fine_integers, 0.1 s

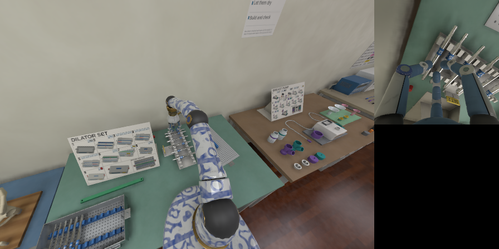R 689 -15 64, 0 0 -100, -100 0 0, 19, tips 0 -18 147, 15 9 147, -15 9 147. Base. Camera 17 123 768, 67 -25 -70, -34 -94 0
68883,-1522,6382,-22252,22159,81,1921,0,-1787,14660,1482,870,14674,-1548,869,14669,0,0,0

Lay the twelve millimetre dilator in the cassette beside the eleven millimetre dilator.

68839,-1389,4151,-22247,22158,80,1967,0,-1738,14710,1507,890,14687,-1571,889,14681,1,0,0
